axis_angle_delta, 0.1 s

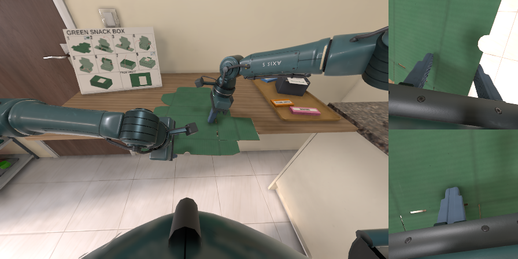R 537 -91 916, 6 22 -97, 100 -3 5, 0. L 415 49 912, 53 -19 -83, -83 8 -55, 65. Base. Camera 111 -4 1258, 73 -3 -68, -5 -100 0

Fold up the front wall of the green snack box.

right position: -0.2 0.0 -1.1; rotation: -0.12 0.98 0.16 0.7
left position: 1.0 0.0 2.4; rotation: -0.89 0.04 -0.45 1.1; gripper: 6.4
base: 0.0 0.0 0.0
